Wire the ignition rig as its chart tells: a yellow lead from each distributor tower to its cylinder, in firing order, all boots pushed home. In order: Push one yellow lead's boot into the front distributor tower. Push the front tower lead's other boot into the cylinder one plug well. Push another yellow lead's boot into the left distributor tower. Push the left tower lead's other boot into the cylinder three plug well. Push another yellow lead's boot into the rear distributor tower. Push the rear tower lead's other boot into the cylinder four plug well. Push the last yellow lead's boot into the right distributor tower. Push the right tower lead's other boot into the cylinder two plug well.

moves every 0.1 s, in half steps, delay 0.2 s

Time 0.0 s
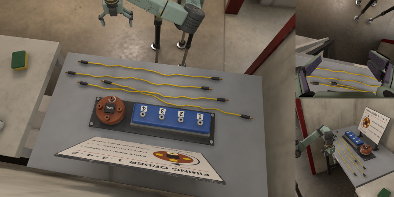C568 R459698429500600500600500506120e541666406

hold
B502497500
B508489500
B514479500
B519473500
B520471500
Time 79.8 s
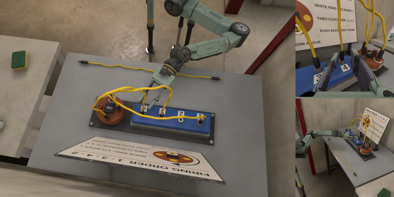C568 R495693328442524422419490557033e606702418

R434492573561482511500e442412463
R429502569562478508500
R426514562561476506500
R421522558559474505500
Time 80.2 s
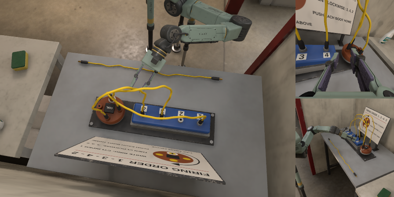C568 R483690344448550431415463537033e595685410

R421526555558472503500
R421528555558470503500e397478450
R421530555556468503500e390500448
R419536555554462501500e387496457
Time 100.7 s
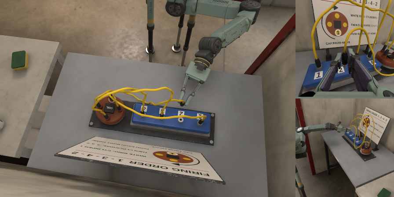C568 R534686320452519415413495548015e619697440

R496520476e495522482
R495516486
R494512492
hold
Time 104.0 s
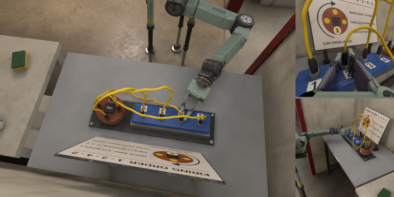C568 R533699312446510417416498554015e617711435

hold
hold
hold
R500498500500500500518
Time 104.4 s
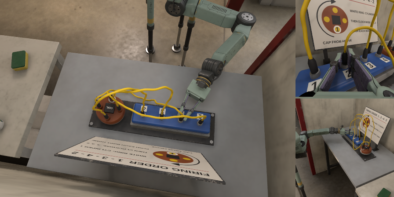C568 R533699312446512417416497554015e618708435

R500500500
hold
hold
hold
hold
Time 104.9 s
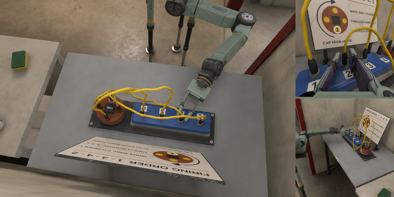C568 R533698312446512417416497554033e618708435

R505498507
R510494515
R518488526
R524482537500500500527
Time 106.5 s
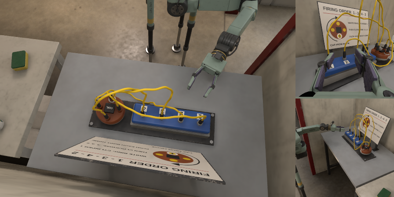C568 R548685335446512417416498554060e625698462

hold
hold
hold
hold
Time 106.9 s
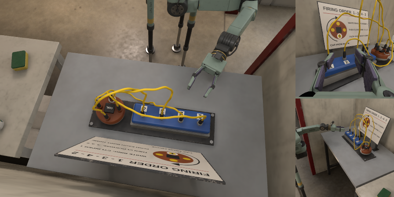C568 R548685335446512417416498554060e625698462

hold
hold
hold
hold
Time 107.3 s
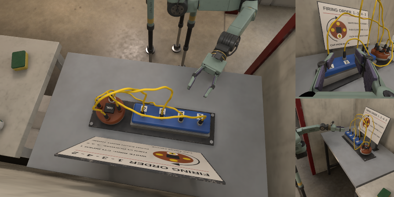C568 R548685335446512417416498554060e625698462

done
